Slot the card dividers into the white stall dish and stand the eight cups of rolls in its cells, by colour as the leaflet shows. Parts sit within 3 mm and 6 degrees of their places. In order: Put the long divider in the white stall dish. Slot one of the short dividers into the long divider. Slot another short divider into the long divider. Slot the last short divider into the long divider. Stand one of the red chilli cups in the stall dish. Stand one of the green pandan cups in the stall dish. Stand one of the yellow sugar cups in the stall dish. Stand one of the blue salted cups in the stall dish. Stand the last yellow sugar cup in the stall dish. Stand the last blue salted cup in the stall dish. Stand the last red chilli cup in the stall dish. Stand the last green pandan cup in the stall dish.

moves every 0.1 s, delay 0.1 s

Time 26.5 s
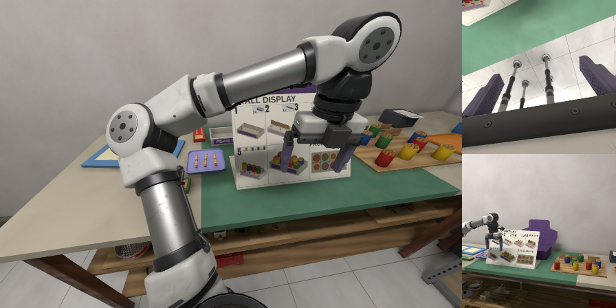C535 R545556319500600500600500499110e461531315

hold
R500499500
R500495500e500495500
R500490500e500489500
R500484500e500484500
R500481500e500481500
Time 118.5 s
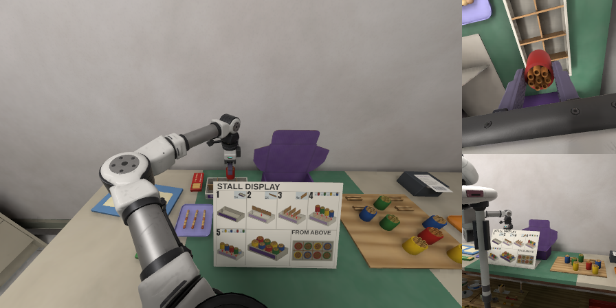C535 R495617391501600500499500600038e444560317

R484501517
R493500509
R498500503
hold
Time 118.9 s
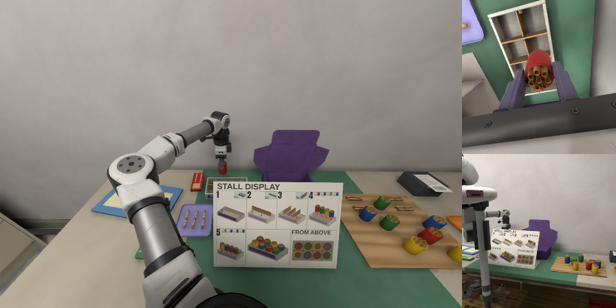C535 R489617397500600500499500600038e445560319

R500500500
R499500500
R495502500
R488505499499500500500
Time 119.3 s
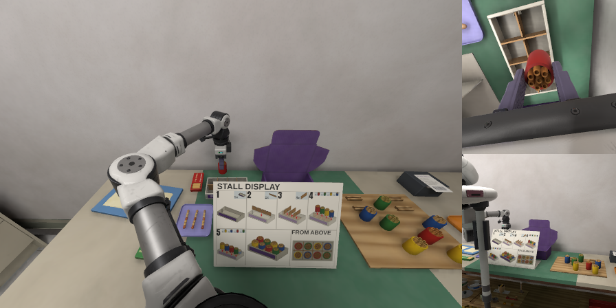C535 R489617397500600501499499600038e445561318

R478510498
R472515498
R473518498
R478519499
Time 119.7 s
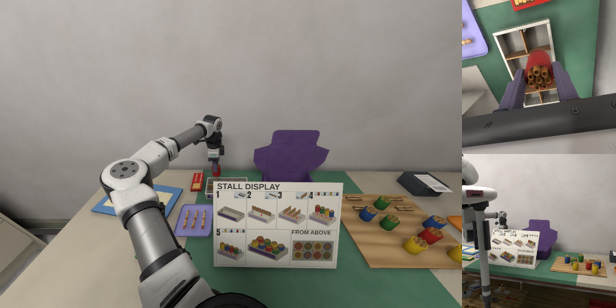C535 R479623397500600500499500600038e441563315

R488522499
R496524500
R500526500
R501526499
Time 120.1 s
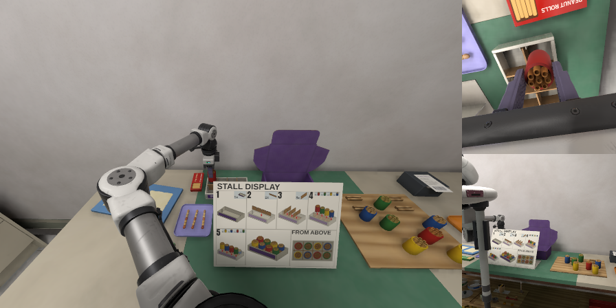C535 R475633397500600499499501600038e439568315

R500523500
R500519500
R500514500
R501510500
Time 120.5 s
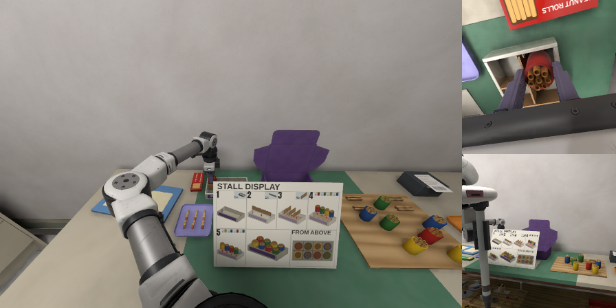C535 R475641397500600500499500600038e439572315

hold
R500501500
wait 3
R500501500500500500511
hold
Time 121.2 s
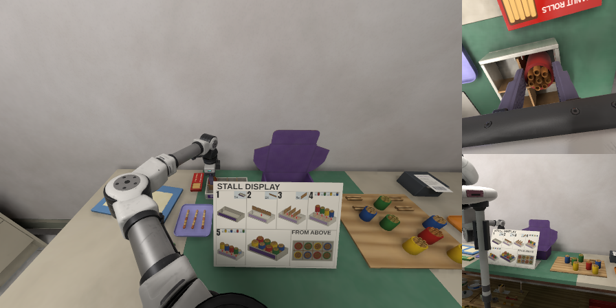C535 R476642397500600500499500600038e439573316

hold
hold
hold
hold
R500495500
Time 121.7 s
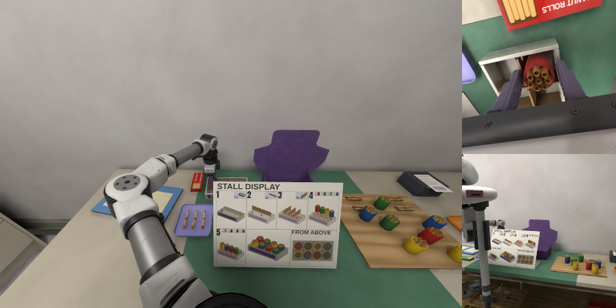C535 R476642397500600500499500600049e439573316

R499488500
R499479500
R500472500
R501468500
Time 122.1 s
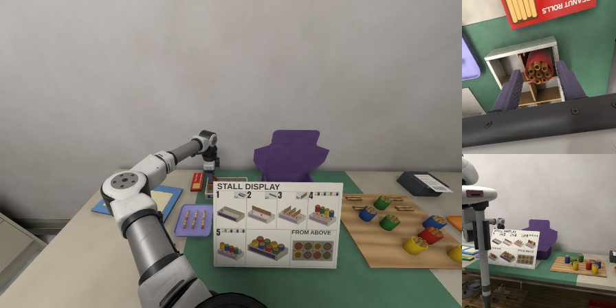C535 R475635397500600500499500600049e439569315

R500469500500500501500
R500476501
R500484500
hold
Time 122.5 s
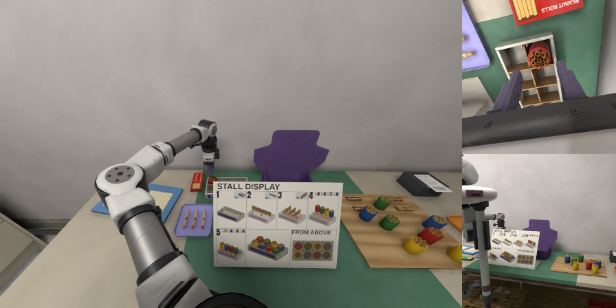C535 R476624397499600500499500600049e439564315

hold
R500500500
hold
B500499500
B500494500
B499485500
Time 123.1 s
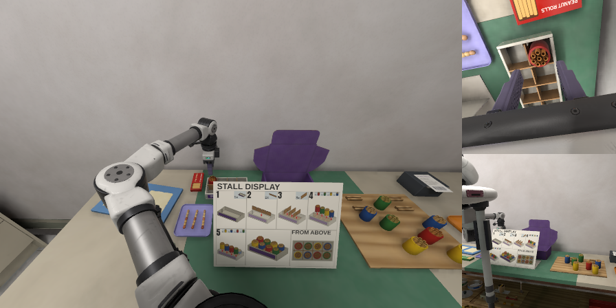C535 R476624396500600500499500600049e440564314

B498475500
B497470500
B498470500
B498477500
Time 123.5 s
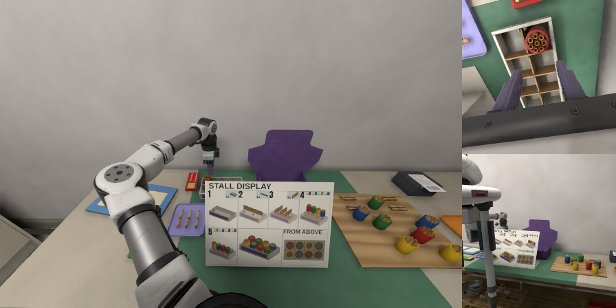C535 R475624397499600500499500600049e441564314

B499487500
hold
hold
hold
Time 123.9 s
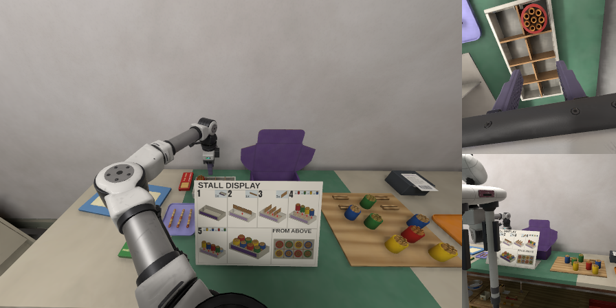C535 R476624397499600500499500600049e439564315

hold
hold
hold
R501500500
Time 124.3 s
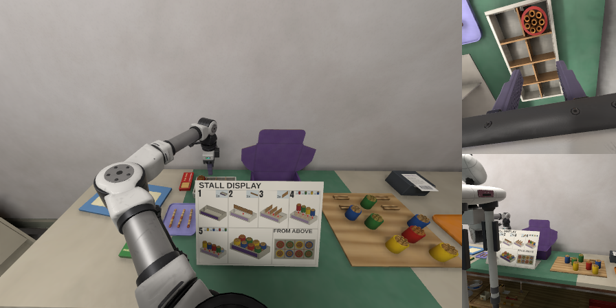C535 R476624396499600500499500600049e439564315

R507500498500497500500
R515500495500494500500
R528500491500489500500
R539500487500485499500
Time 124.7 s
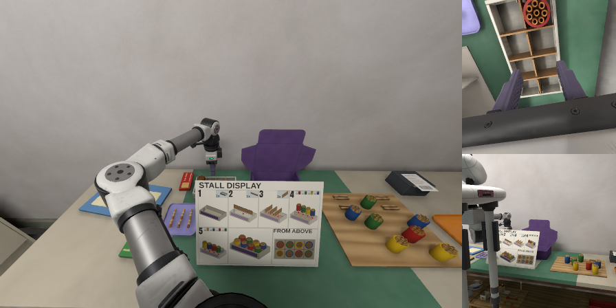C535 R482624395499600500490500600049e440563315

R548500484500482499500
R552500483500480500500
R554500483500479500500
R554500483500479500500
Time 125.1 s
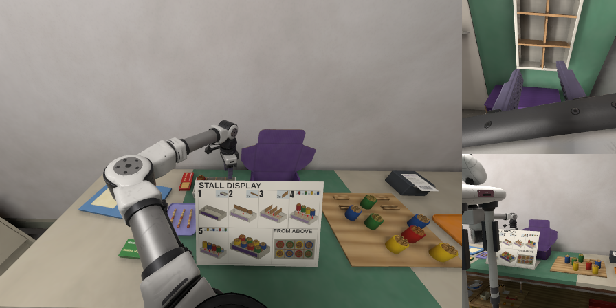C535 R502624388500600500463500593049e445560319

R553500483500479500500
R554499482500479500503
R554500482500479500500
R554500482500479500500
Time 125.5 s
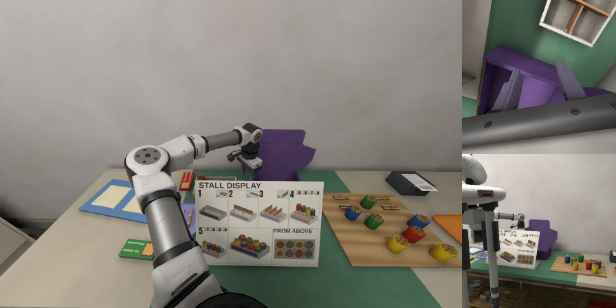C535 R525624380500600500438500578051e455557324

R553500483500478500500
R553500483500479500500
R554500483500479500500
R554500483500479499500
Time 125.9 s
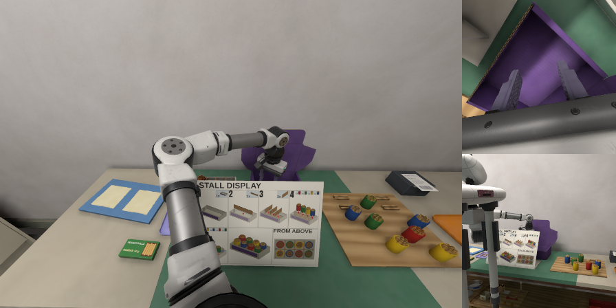C535 R547624373499600500417499556052e469555330

R554500483500479499500
R553500483500479500500
R554500483500479500500
R554500483500479500500
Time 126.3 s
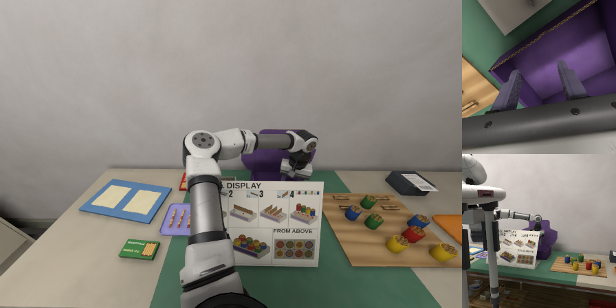C535 R570624365500600500404500528052e486554334

R553501483500479500500
R553500483501479500500
R554500483501479500500
R554500483500479500500
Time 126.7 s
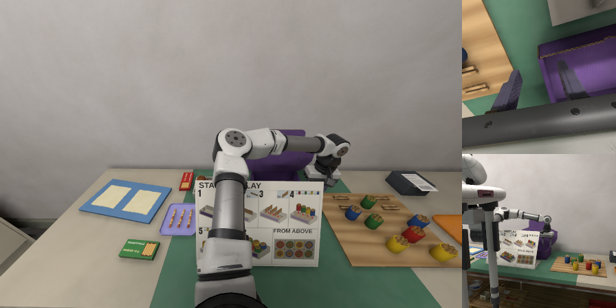C535 R592624358500600500400500498052e506553335

R554501482500479500500
R553501483501479500503
R554500483501479500500
R554500483501479500500
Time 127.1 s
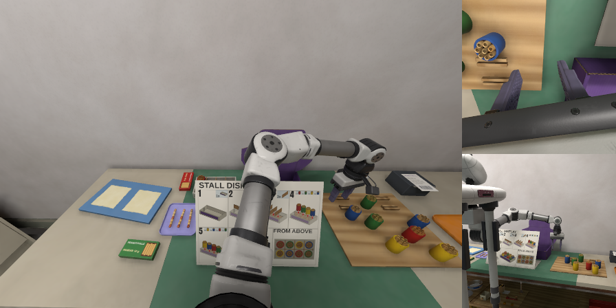C535 R614624351499600500405499468052e528555331

R554501483500479500500
R553501483500479499500
R550500485501480499500
R545500486501483500500
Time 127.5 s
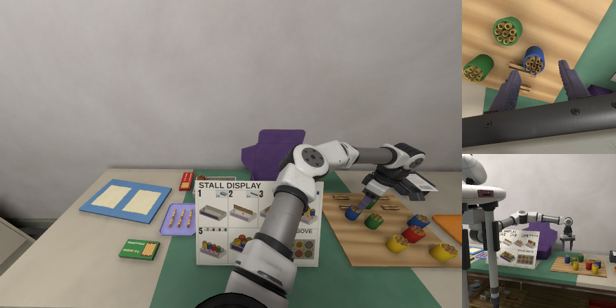C535 R636624343500600499419500442055e549560321

R534501490501487500500
R522501494501492500500
R510500498501496500500
hold
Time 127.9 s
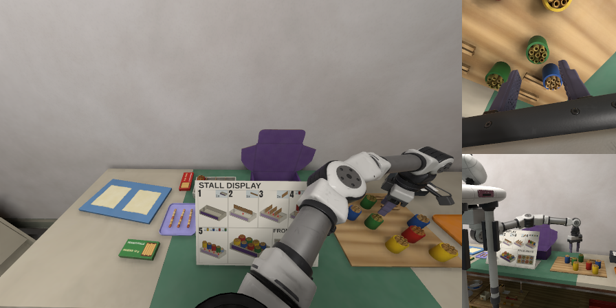C535 R646624340499600500427499431055e561564312

hold
R500500500
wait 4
R499500500
hold
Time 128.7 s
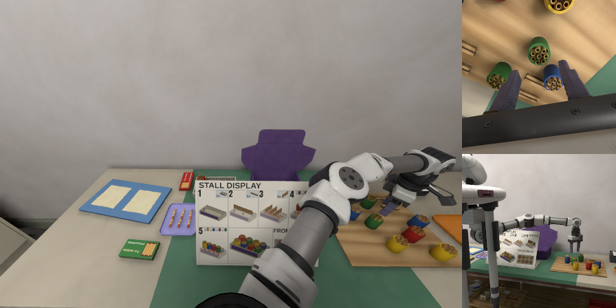C535 R646624340500600500427500431055e560564313

hold
hold
R501505499
R501511499500500499500
R502521498
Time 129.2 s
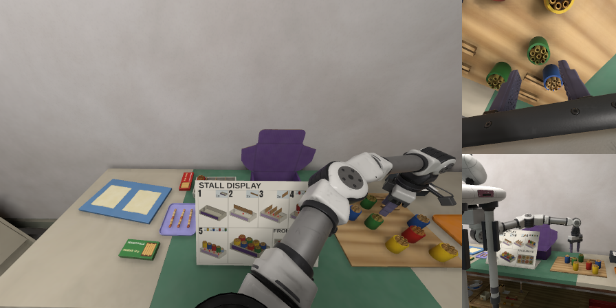C535 R646625340500600500427500431055e560565313

R502528497
R502530497
R501525498
R500519499
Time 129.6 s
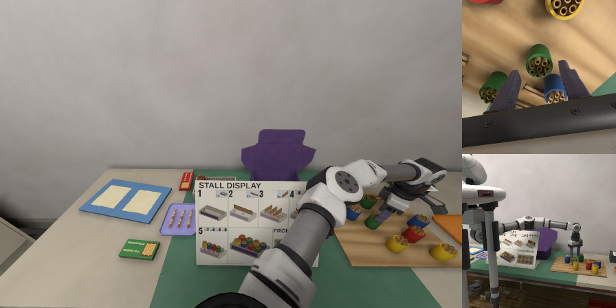C535 R647636339500600500428500431055e561570314

R500513500
R500507500
hold
R500500500
